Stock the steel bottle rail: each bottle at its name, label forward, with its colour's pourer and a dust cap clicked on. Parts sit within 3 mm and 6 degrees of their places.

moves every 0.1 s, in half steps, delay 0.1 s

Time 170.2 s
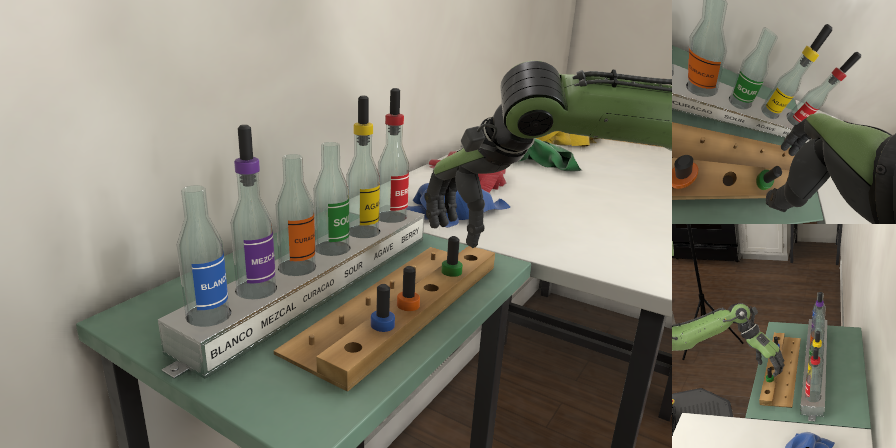C522 R540583437500600500453500588053t515513624i521581626m504581626r487582621e626534407

R500554500501482502500t500511500i500488500m500488500r500488500
R499552498501484502500t500509500i500488500m500488500r500488500
R500540500500488500500t500509500i500489500m500489500r500489500
R500522500t500508500i500494500m500494500r500495500
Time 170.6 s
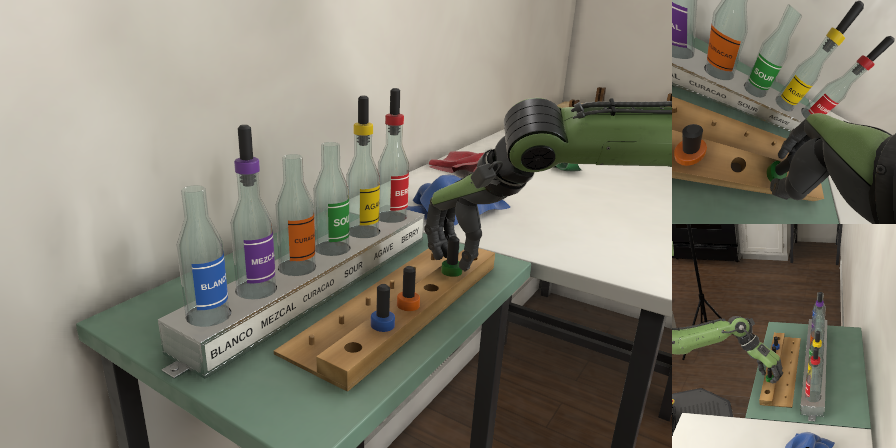C522 R540593437500600500443500582025t515526624i521565626m504565626r487566622e627536404

R500508500500498500500t500499500i500499500m500499500r500495500
Rt501504499i500497499m500499499r500495500
Rt502509497i500494498m500497498
Rt502513497i500493498
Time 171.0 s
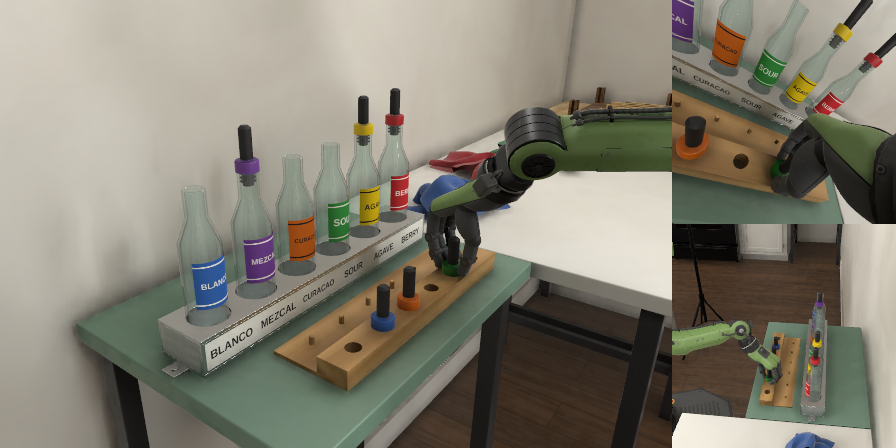C522 R540594437500600500442500582023t515526624i521564625m504564625r487560622e627536404

Rt501512497
Rt501513497i499492498m500496499r500498500
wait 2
R500488500500504500500
R500470500500508500500
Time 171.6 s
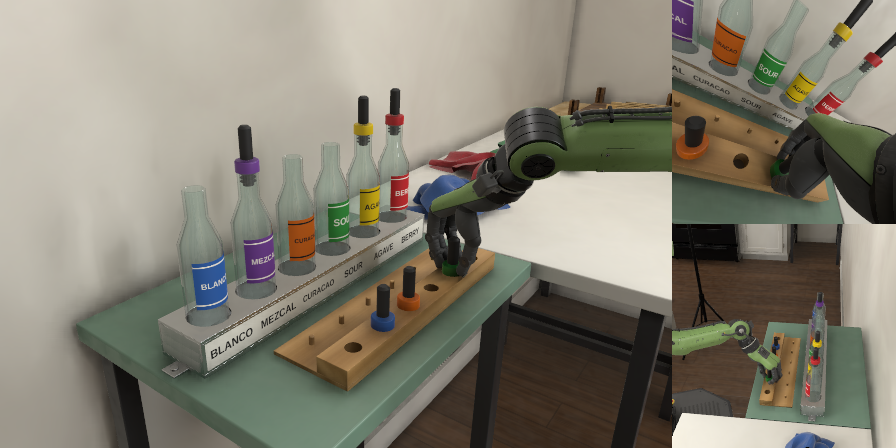C522 R540593437500600500443500582022t515527624i521564626m504564625r487557621e627536404

R496440500500518500500
R488412503500526500500
R468392509500530500500
R446382512500530500500
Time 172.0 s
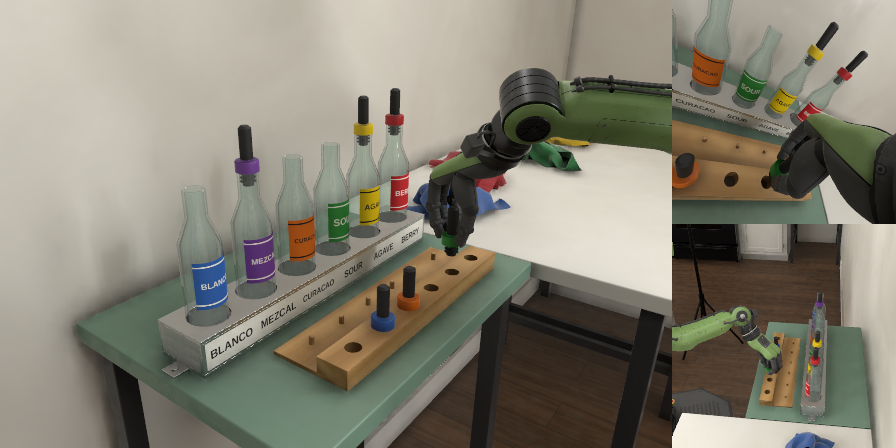C522 R537576438500600500458500591022t515527624i521564626m504564625r487557621e622535409

R430380516500522500500
R422380518499512498500
R421386521
R421392521500496500500
